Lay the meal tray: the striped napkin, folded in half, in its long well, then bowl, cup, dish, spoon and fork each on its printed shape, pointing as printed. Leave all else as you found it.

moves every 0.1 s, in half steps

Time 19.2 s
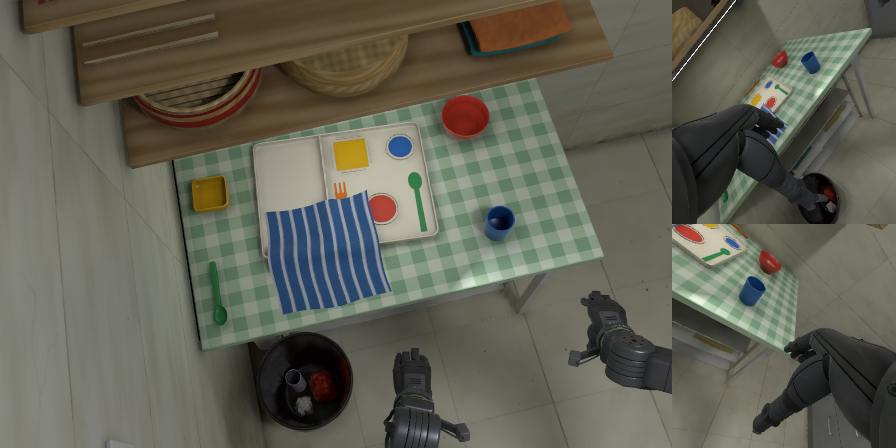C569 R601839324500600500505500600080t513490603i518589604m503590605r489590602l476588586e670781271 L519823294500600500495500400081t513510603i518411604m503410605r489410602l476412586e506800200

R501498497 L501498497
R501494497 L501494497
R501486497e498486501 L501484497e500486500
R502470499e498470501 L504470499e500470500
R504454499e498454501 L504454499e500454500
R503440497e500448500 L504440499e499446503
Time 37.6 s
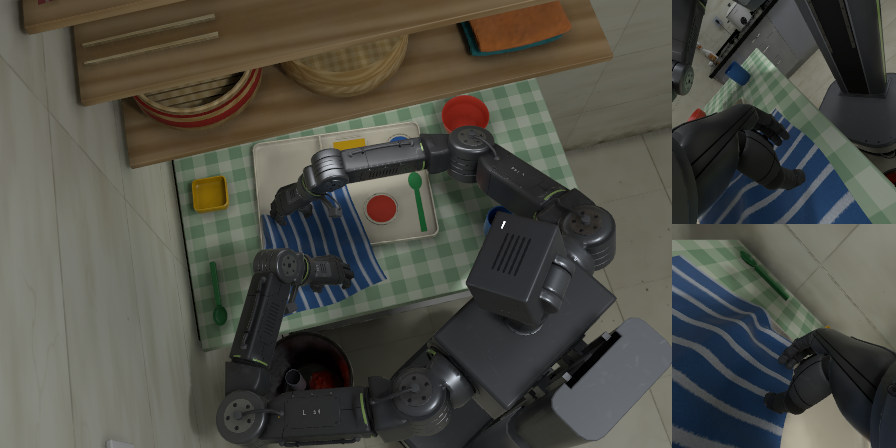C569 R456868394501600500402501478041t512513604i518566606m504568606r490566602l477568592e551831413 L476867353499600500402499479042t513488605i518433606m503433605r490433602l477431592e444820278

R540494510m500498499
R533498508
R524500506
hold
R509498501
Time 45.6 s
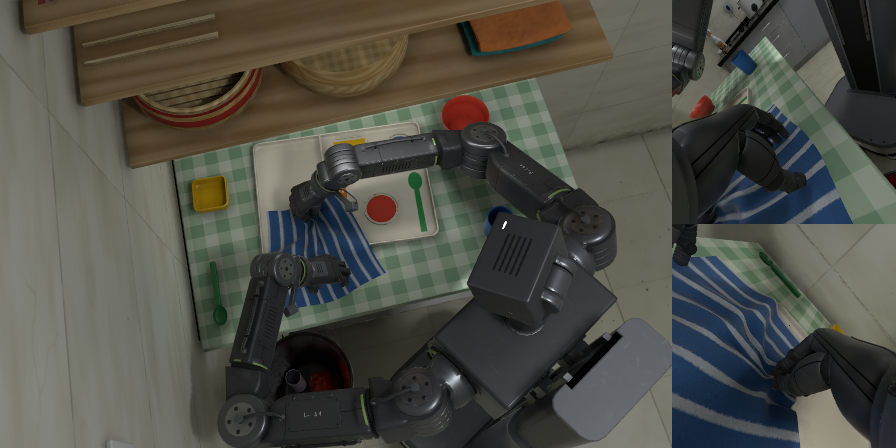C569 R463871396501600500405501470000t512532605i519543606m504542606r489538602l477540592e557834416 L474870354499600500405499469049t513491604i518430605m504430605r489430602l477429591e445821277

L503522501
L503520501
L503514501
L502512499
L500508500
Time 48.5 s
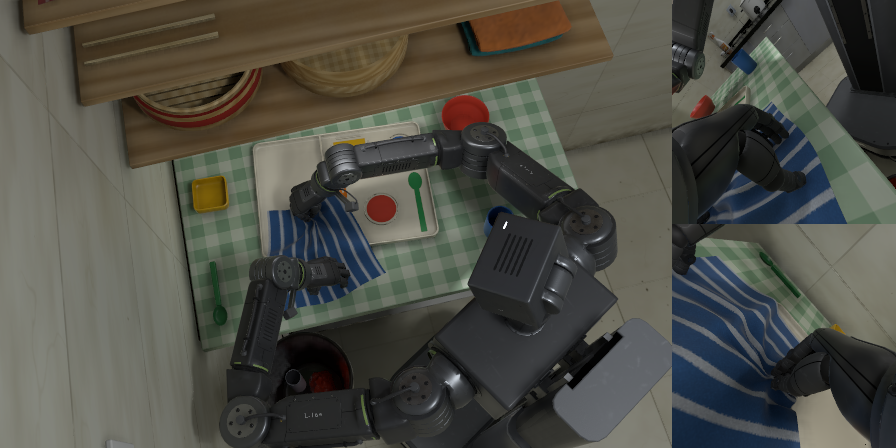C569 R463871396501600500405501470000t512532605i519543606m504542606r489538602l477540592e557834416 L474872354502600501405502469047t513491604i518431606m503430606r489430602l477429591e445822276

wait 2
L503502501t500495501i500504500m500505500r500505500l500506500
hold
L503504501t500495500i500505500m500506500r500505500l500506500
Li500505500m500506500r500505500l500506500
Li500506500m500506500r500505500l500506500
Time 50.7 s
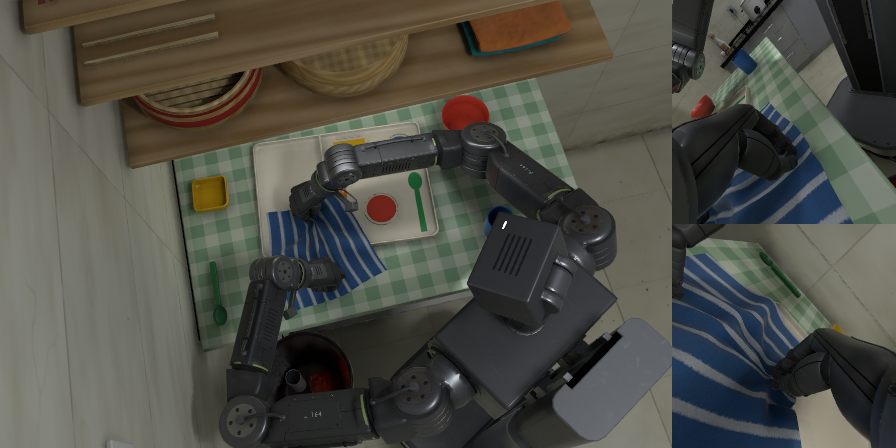C569 R463871396501600500405501470000t512532605i519543606m504542606r489538602l477540592e557834416 L474872354502600501405502469003t513470604i518459605m503449605r489456602l477454592e445822276

Lt500498501i500503499m500504500r500505500l500505500
Lt500496501m500505500r500505500l500505500
Lt500506501i500488501m500497500r500488500l500492501
R503504501 L502500499t500514500i500485501m500489500r500483500l500482501
Lt500523499i500479501m500483500r499479501l501480500
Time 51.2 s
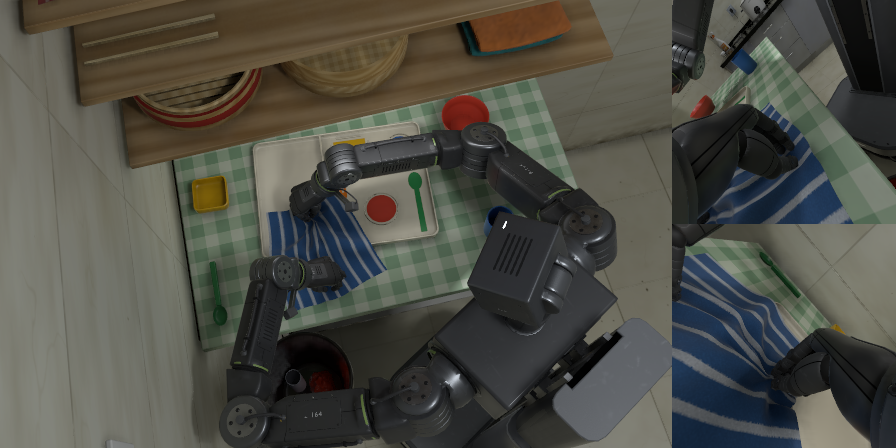C569 R463871396501600500405501470000t512532605i519543606m504542606r489538602l477540592e557834416 L474872354502600501405502469014t513474604i518449605m503445605r489448602l476447593e445822276

L500498500t500530498i500479500m500482500r501482500l500482500
Lt501530497i500479500m500485500r501483500l500484500
L501496502t501524496i500484499r501487499l501489500
R503502501 L503492501500498500500t500509498i500493499
R503496501 L503488501500496500500t499494502i500499500l501496499
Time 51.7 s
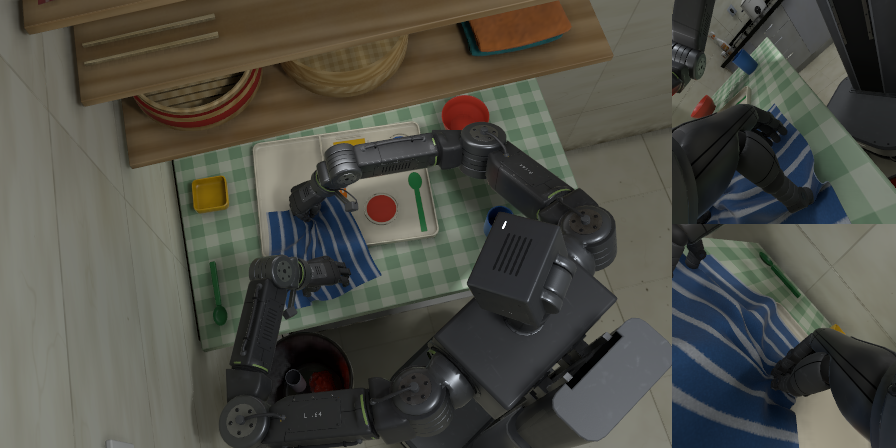C569 R463871396501600500405501470000t512532605i519543606m504542606r489538602l477540592e557834416 L474872354502600501405502468068t513507601i518425605m503427605r490427602l477427592e445822276

R504490499 L504484500500494500500t499488503
R504482499 L507482502500492500500
R504476499 L510482505498492501500i500501500
R504470499 L511484506498492501500
R504468499 L514488508500492500500
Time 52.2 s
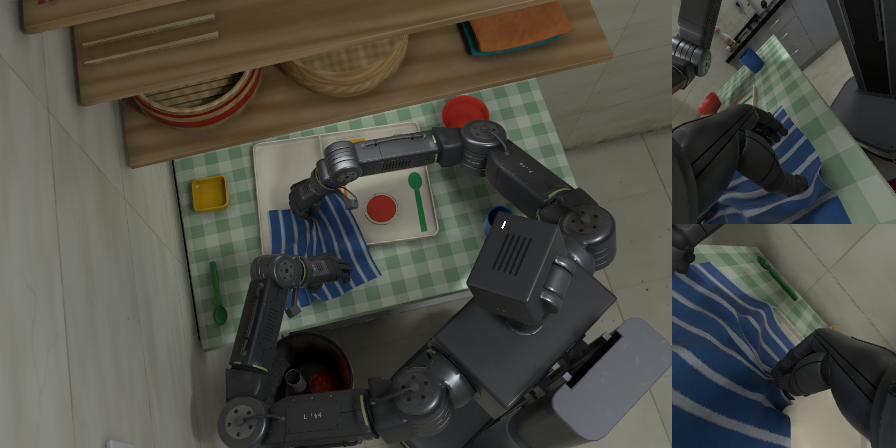C569 R463867396501600500405501470000t512534605i519543606m504542606r489538602l477540592e557833417 L475868355502600500407502463056t513495604i518427605m503427605r490426602l477425592e445821276

R502468499 L514492508501492502500
R501472497 L513494506501494502500
R501476497 L511496506500496500500
R504480499 L510496505500496500500
R504484499 L508498505
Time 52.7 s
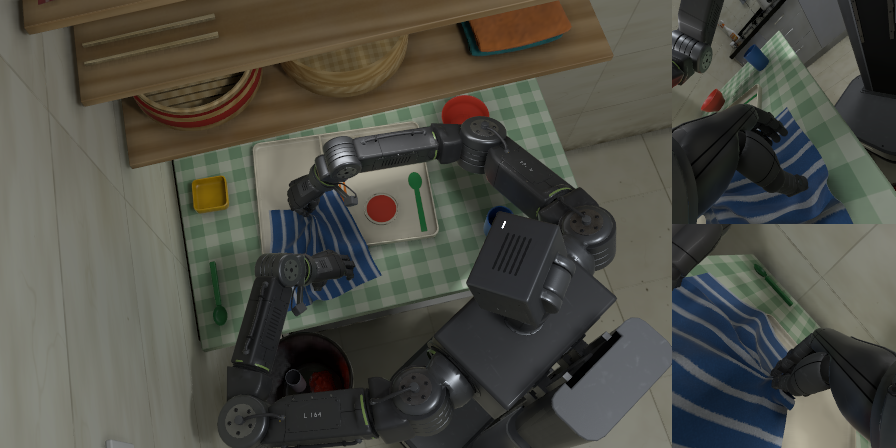C569 R463862395501600500405501470000t512534605i519543606m504542606r489538602l477540592e556830417 L477868356501600500409501460056t513495604i518427605m503427605r490426602l477425592e445821276

R504488500
hold
hold
R502498499
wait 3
L500500500499500503500t500501500i500499500m500499500r500499500l500499500
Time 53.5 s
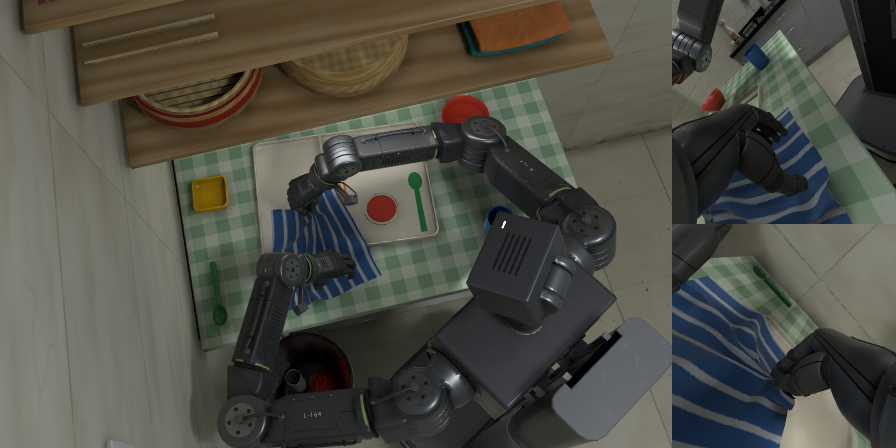C569 R463861395501600500405501470000t512534605i519543606m504542606r489538602l477540592e556830418 L478868356501600500409501459056t513495604i518427605m503427605r490426602l477424592e445821276

L497500499497502508500t500506500i500493500m500493500r500493500l500494498
L493504498494502513500t500508500i500492500m500492500r500492500l500493497
L490506497492504518500
L493510498492504518500
L495510498494504517500l499498499
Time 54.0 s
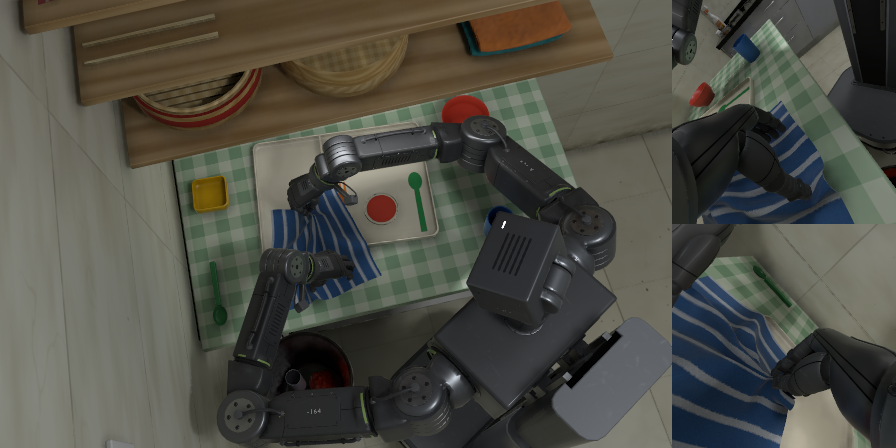C569 R463861395501600500405501470000t512534605i519543606m504542606r489538602l477540592e556830418 L475869356491600496408491461072t512503604i518419605m503419605r490418602l477419589e444820278

L500508500494504513500
L500506500497502510500
L502504499498502505500
hold
hold
hold
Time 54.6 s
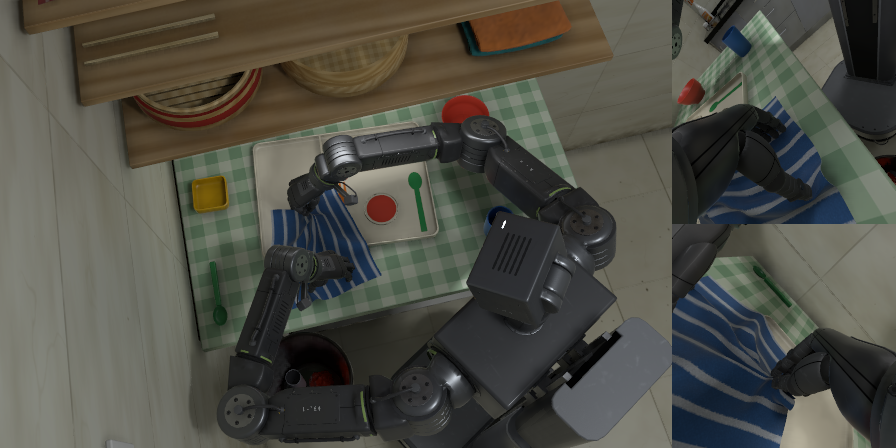C569 R463861395501600500405501470000t512534605i519543606m504542606r489538602l477540592e556830418 L475870356486599494408485463072t512503604i518419605m503419605r490418602l477420590e444820280

L502502499
L502506499
L502510499
L500510500500500496500
L499512498503500492500
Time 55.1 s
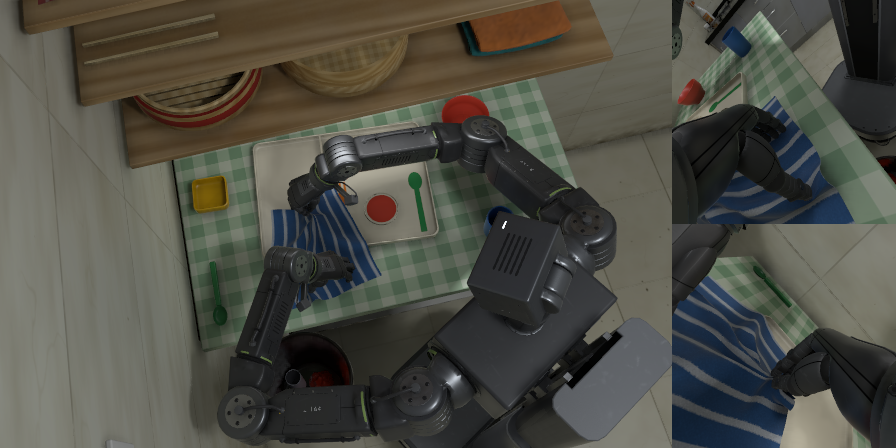C569 R463861395501600500405501470000t512534605i519543606m504542606r489538602l477540592e556830418 L475871356488599495408487463071t512503604i518419605m503419605r490418602l477420590e444821280

L497512499504500488500m501499501
L497508499506500487500i500499500
L499508498506500487500m501498501
L499506498504498488500
L499506498504500488500
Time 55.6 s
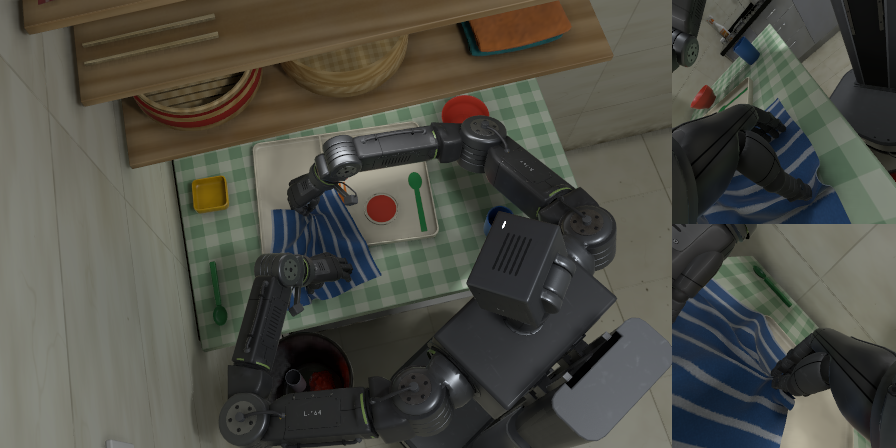C569 R463861395501600500405501470000t512534605i519543606m504542606r489538602l477540592e556830418 L475872356498600499407498462072t512503604i518418605m504419605r490418602l477419590e445822277

L501504497503500490500
hold
hold
L502502499m500498500
L502504499m500498500
Lt501499500
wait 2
Lt501493500i500505500m500505500r500506500l500506502
